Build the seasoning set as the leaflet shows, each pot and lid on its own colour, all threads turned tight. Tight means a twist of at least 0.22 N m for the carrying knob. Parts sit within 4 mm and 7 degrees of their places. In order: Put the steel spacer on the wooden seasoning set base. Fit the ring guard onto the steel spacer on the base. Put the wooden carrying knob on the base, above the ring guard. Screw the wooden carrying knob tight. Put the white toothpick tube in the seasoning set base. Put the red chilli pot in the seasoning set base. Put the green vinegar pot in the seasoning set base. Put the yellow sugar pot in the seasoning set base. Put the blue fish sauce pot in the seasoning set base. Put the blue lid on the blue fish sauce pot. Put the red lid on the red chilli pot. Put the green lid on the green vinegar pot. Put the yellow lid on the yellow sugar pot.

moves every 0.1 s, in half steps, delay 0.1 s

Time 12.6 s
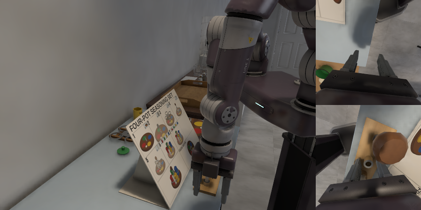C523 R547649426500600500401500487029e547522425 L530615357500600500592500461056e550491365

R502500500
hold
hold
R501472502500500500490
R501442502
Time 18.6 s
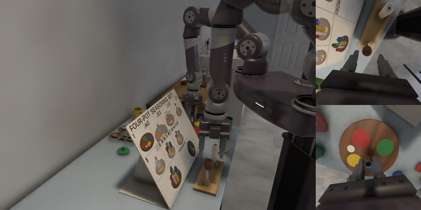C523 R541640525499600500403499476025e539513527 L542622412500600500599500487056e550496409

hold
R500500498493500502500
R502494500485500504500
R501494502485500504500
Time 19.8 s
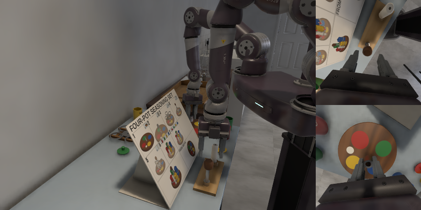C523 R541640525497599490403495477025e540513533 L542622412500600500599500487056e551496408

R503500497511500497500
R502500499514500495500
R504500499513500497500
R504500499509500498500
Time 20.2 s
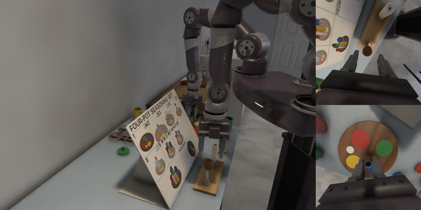C523 R541641525499600496403498477025e540514529 L542622412500600500599500487056e550496408

R502498499
R502498499
hold
R502500499
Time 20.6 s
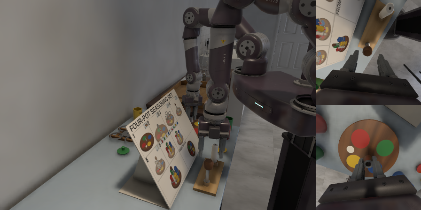C523 R541641525500600500403500477025e539514527 L542622412500600500599500487056e550496409

R502514499
R502530499
R502532499
R502524499
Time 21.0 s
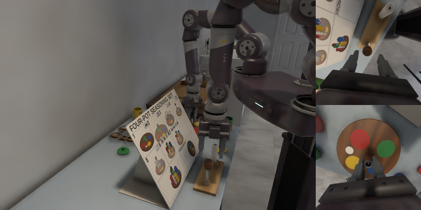C523 R541644525500600500403500477025e538518527 L542622412500600500599500487056e551496408

Re508512492 Le498500500
R503502497
hold
R502498499
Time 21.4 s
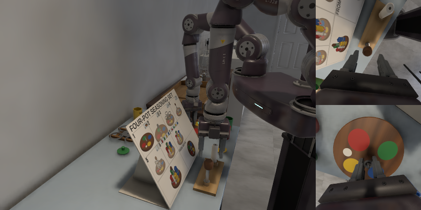C523 R541648525500600500403500477025e539521527 L542622412500600500599500487056e550496408

R502498499498498500513
hold
R502498499500500500500
R502498499
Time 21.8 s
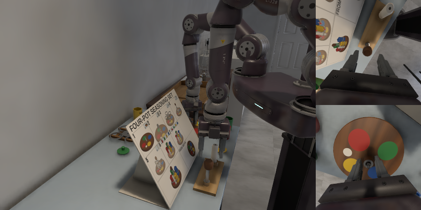C523 R541648525500600500403500476038e539521527 L542622412500600500599500487056e550496408

R502494499
R500470498
R500446500
R502436499
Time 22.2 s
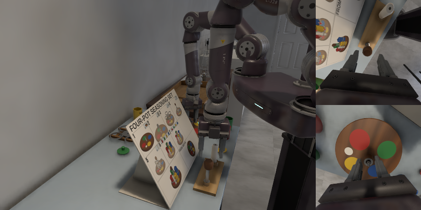C523 R541644525500600500403500476038e539518526 L542622412500600500599500487056e550496408

R500440502
R476460521
R451482540500498500540e488488505
R426496544500496500540e472506504
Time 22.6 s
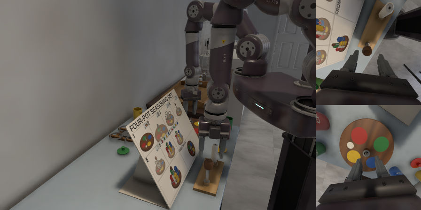C523 R538634528500600500403500476038e542507524 L542622412500600500599500487056e550496408

R408502533500496500535
R399506509500496500500
R399506484500494500500
R402506464500494502500
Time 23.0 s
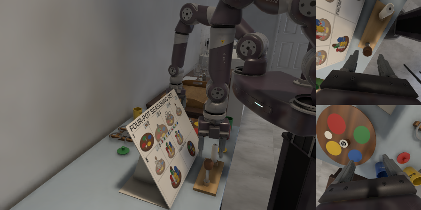C523 R517635533501600500404501473081e535510522 L542622412500600500599500487056e550496408

R407508451501494502500
R409510443501494502500
R412510438500494502500
R413510434500494502500
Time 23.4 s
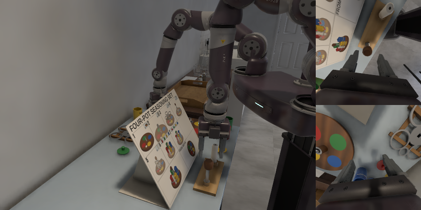C523 R497637523501600500405501468081e525516511 L542622412500600500599500487056e551496408

R415510434500494502500
R415512436500494502500
R414514440500494502500
R414514448
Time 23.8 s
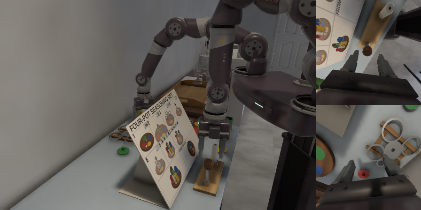C523 R478640510501600500407501464081e517524500 L542622412500600500599500487056e551496409

R420514458498496501500
R439514471
R462512480499496504500
R481506491
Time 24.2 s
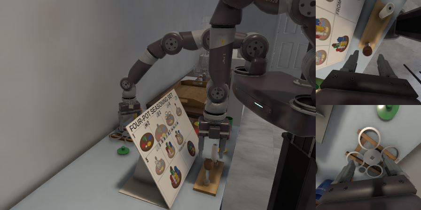C523 R462643502501600500407501462081e513538493 L542622412500600500599500487056e551496409

hold
hold
R502498499
R502500499
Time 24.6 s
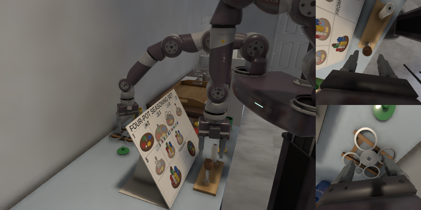C523 R461644501500600500408500461081e513541493 L542622412500600500599500487056e551496409

R500512502500502500500
R499526504500504500500
R499530504502504500500
R499526504
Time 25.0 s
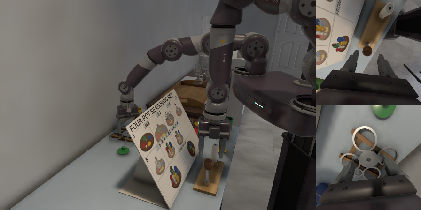C523 R460648502500600500407500463081e513545493 L542622412500600500599500487056e551496409

R502518500500502500500
R502510499
R502502499
hold
